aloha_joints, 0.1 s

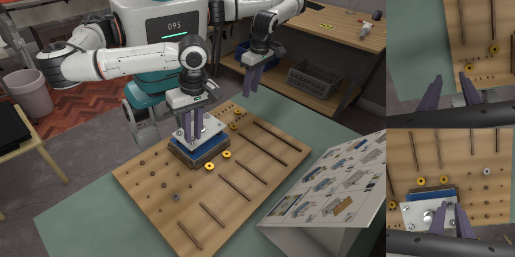R joints 99 30 -87 91 -82 97 -114, 481 -121 132, 0 0 -100, -5 -100 0, 20. L joints 105 56 -95 125 -79 91 -99, 359 212 103, 0 0 -100, 20 -98 0, 42. Torso joints 331. Base. Camera 890 -369 619, -62 38 -69, 51 86 1
[1.830, 0.971, -1.661, 2.189, -1.382, 1.587, -1.722, 0.33, 1.727, 0.516, -1.517, 1.595, -1.433, 1.693, -1.998, 0.16, 0.331, 0.000, 0.000, 0.000]

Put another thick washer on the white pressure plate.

[1.830, 0.971, -1.661, 2.189, -1.382, 1.587, -1.722, 0.33, 1.715, 0.518, -1.523, 1.601, -1.444, 1.682, -1.996, 0.13, 0.331, 0.000, 0.000, 0.000]
